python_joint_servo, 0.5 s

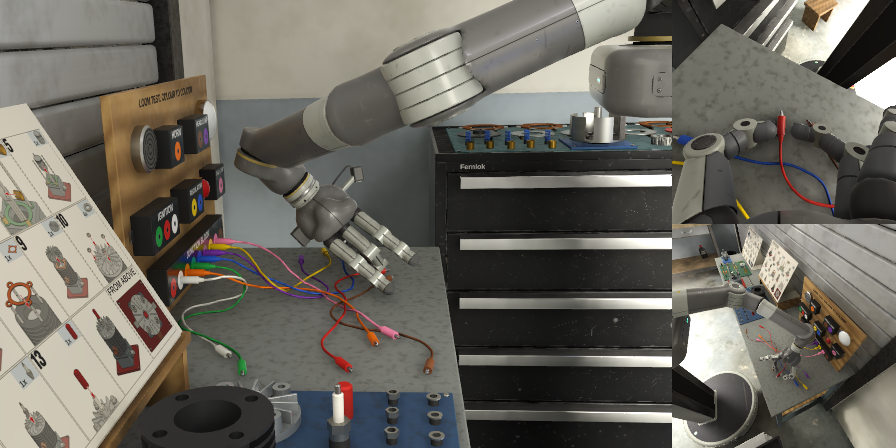R joints -37 109 -76 76 32 110 162, 500 -114 18, -60 -27 -75, -52 84 11, 16, tips 0 -21 158, 30 125 157, 0 19 160, -30 123 159. Torso joints 902. Base. Camera 275 1131 411, 22 -94 -24, -97 -22 -3
arm.servo_j([-0.653, 1.899, -1.323, 1.330, 0.559, 1.926, 2.833])
arm.gripper.move(0.016)
arm.move_thumb(0.000, -0.021, 0.158)
arm.move_index(0.030, 0.125, 0.157)
arm.move_middle(0.000, 0.019, 0.160)
arm.move_ring(-0.030, 0.123, 0.159)
torso.move(0.902)
base.move(0.000, 0.000, 0.000)

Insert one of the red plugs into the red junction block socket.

arm.servo_j([-0.647, 1.894, -1.304, 1.320, 0.561, 1.903, 2.856])
arm.gripper.move(0.003)
arm.move_thumb(0.000, -0.015, 0.158)
arm.move_middle(0.000, 0.010, 0.160)
arm.move_ring(-0.030, 0.125, 0.157)
